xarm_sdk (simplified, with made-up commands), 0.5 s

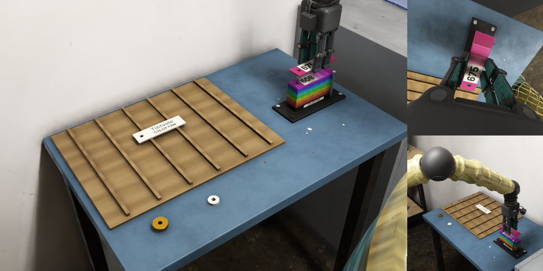R 646 -696 914, -1 1 -100, -98 18 1, 35. Base. Camera 133 187 1500, 55 -53 -64, -71 -70 -3
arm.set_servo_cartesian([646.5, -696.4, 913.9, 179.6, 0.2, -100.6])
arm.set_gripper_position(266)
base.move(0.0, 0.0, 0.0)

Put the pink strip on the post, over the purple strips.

arm.set_servo_cartesian([646.2, -697.6, 896.9, 179.6, 0.4, -100.6])
arm.set_gripper_position(208)
